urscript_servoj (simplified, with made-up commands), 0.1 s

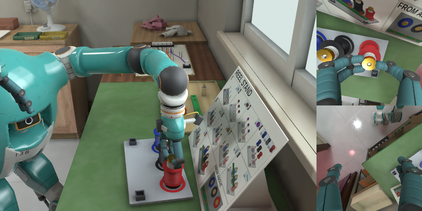R joints 163 85 -84 111 132 -111 -23, 379 -223 280, 0 0 -100, 0 100 0, 126, tips 0 -75 146, 12 74 147, -12 74 147. L joints 131 39 -77 55 -82 98 4, 647 68 89, 0 0 -100, 75 -67 0, 21, tips 0 21 128, 12 -18 130, -12 -16 129. Torso joints 292. Base. Camera 1009 -551 628, -49 74 -46, 84 54 -2
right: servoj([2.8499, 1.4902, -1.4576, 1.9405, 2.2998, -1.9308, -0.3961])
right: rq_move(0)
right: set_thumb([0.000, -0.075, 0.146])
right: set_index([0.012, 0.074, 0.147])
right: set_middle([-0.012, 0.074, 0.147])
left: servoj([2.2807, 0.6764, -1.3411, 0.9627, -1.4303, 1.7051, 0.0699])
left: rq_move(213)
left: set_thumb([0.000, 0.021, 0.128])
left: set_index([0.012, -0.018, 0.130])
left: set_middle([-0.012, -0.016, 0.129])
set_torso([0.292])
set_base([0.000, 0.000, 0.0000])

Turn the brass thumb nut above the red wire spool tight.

right: servoj([2.8494, 1.4889, -1.4578, 1.9394, 2.2994, -1.9306, -0.3962])
left: servoj([2.2725, 0.6753, -1.3235, 0.9571, -1.4466, 1.7146, -0.3929])
left: rq_move(243)
left: set_thumb([0.000, 0.014, 0.125])
left: set_index([0.012, -0.011, 0.126])
left: set_middle([-0.012, -0.010, 0.126])
